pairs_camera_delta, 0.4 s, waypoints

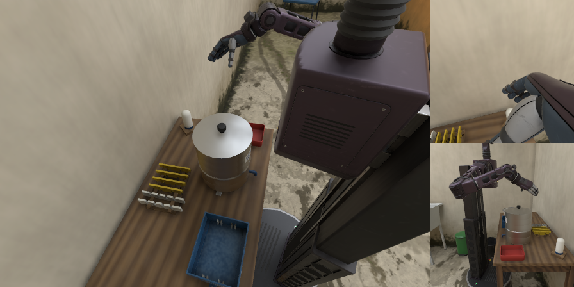R 17 -293 719, -43 88 22, -70 -47 54, 81, tips 13 -10 103, 18 89 104, 3 90 105, -11 90 102, -24 88 86. Base. Camera 810, -8 -63 -77

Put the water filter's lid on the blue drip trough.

position x=-14 y=+113 z=-34 rotation rx=+3.0 ry=-17.4 rz=-21.6
